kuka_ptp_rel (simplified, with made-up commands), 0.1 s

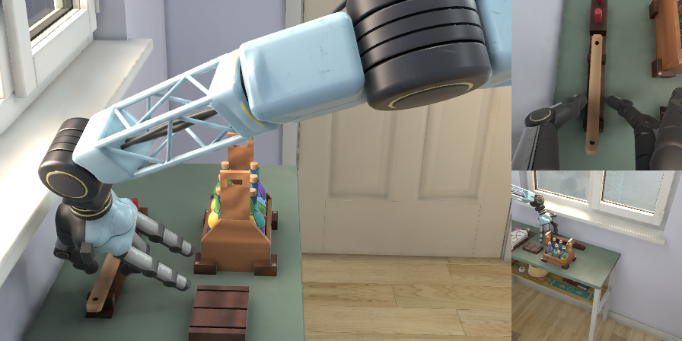R joints -35 82 -56 70 38 49 170, 888 -27 57, 5 -47 -88, -100 -2 -5, 34, tips 0 -30 176, 30 125 157, 0 27 178, -30 124 158. Torso joints 582. Base. Camera 605 906 670, 5 -90 -42, -100 -5 1

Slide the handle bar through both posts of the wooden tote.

PTP_REL {A1 0.07, A2 0.53, A3 -0.09, A4 -0.46, A5 0.29, A6 0.04, A7 0.16}
GRIP(23.5)
SET_thumb({thumb_x 0.0, thumb_y 1.5, thumb_z 0.0})
SET_middle({middle_x 0.0, middle_y -2.0, middle_z 0.0})
